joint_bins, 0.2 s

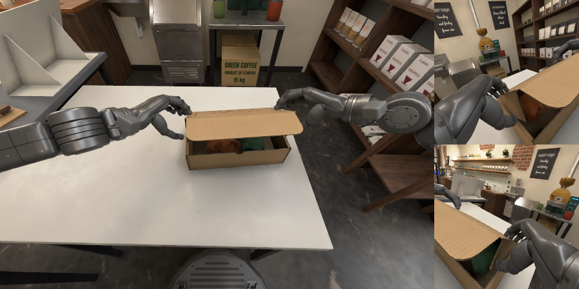R joints 77 75 -66 117 99 -30 16, 497 -191 108, 13 58 -80, 85 35 39, 59, tips 15 9 124, 21 82 126, 4 84 125, -13 83 121, -27 82 110. L joints 93 64 -84 133 42 -40 83, 471 93 107, 22 -55 -81, -90 20 -39, 58, tips 15 -11 124, 21 -83 125, 4 -84 125, -12 -82 121, -27 -82 109. Torso joints 196. Base. Head 0 43. Camera 145 0 424, 62 0 -78, 0 -100 0

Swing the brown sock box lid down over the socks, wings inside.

140 123 121 123 132 99 124 173 128 130 128 128 129 128 128 129 128 128 127 128 128 129 128 147 124 114 122 169 120 101 160 128 127 128 128 128 128 128 130 128 128 128 128 128 127 128 129 128 128 128 128 128
